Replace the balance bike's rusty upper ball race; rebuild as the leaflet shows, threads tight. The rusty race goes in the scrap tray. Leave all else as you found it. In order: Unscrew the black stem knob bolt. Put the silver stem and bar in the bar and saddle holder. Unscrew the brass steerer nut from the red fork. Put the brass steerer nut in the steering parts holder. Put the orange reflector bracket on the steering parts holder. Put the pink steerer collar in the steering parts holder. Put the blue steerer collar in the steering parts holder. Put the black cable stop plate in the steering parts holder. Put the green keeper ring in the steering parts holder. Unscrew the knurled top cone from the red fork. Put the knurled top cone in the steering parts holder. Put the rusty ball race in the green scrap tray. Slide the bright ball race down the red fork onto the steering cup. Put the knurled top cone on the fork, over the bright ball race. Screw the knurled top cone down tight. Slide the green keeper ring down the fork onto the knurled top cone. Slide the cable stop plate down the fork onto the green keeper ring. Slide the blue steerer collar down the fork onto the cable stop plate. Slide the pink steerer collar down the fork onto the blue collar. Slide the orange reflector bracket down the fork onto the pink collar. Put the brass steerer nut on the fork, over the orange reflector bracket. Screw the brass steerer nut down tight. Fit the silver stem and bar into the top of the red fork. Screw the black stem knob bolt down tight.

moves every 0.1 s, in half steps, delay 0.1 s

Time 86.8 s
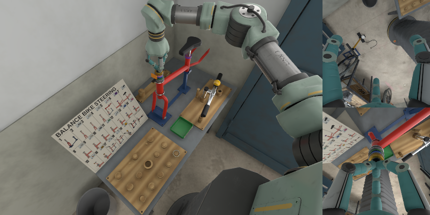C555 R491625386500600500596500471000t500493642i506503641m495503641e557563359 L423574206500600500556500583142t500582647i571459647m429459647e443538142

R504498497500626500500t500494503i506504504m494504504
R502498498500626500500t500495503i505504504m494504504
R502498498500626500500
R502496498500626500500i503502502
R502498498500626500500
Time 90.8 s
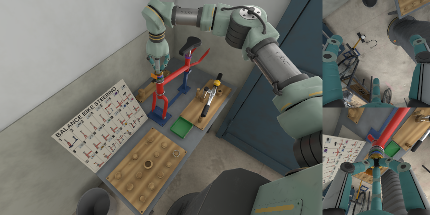C555 R491626386500600501585500447013t500486646i513507646m488507646e557565359 L423574205500600500556500583142t500582647i571459647m429459647e443538142

R504510499500360500500t500493503
R504510499500360498500m497502502
R504510499500360498500i505501502
R504510499500360498500m496502502
R504510499500360498500
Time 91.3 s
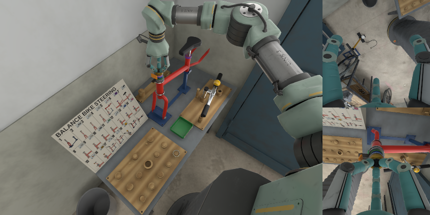C555 R491626386499600500585500553013t500485646i513508647m487507647e557563359 L423574205500600500556500583142t500582647i571459647m429459647e443538142

R504510499500360498500
R504510499500360500500
R504510497500360500500m497503501
R506510497500366500500t500493502i505500502
R506510499502394498500
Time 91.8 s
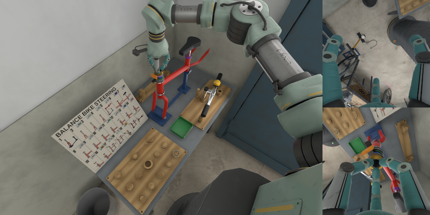C555 R491626386499600500499500600015t500485647i513508647m486507647e557561358 L422574205500600500556500583142t500582647i571459647m429459647e443538142

R506510499502428498500
R506510499500462498500
Rm498502501
Rt500495502m499502501
Rt500496502i503501501
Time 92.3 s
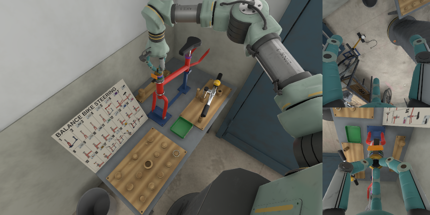C555 R491626386499600500458500591017t500483647i514507647m486508647e556560358 L422574205500600500556500583142t500582647i571459647m429459647e443538142

Rt500499501i500499500m501500500
Rt500502500i497498499m504498499
R506504499500500500500m503498499
R506500499500504500500t500500499i499500500m500500499
R504494501502514500500t500498500i502502500m497501500
R504490501502526500500t500500501i501501501m498501501
R504488499500552500500
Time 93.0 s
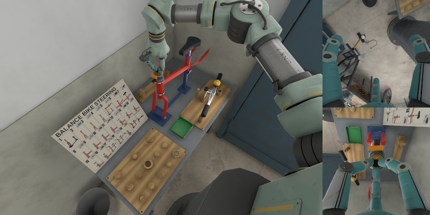C555 R491626386500600500461500592013t500484646i512507646m488507646e557560358 L422574206500600500556500583142t500582647i571459647m429459647e443538142

R504490497500578500500t500501500
R504494497500604500500
R502498498500620500500
R502498498500628500500
R502498498500630500500
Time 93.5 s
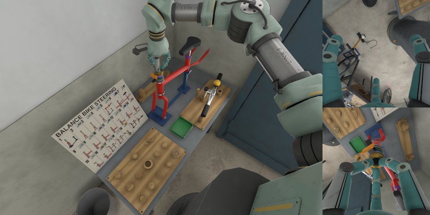C555 R492625386500600500510500600014t500485646i513507647m487508647e557560358 L423574206500600500556500583142t500582647i571459647m429459647e443538142

R502498500500632500500
R504498497500632500500
R504498497500632500500
R504498497500632500500
R502496498500632502500
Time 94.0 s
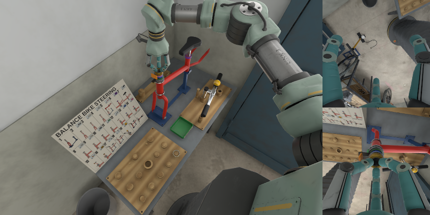C555 R492625386500600500592500539014t500485646i513507647m487508647e557562359 L422574206500600500556500583142t500582647i571459647m429459647e443538142

R502498498500634500500
R502498498500632500500
R502498498500632500500
R502496498500632500500
R504498497500632500500
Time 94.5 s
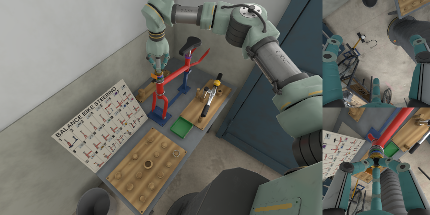C555 R491625386500600500583500444014t500485646i513507647m487508647e557564359 L423574206500600500556500583142t500582647i571459647m429459647e443538142

R504498497500632500500
R504498497500632500500
R502496498500634500500
R502498500500634500500
R502498500500632500500
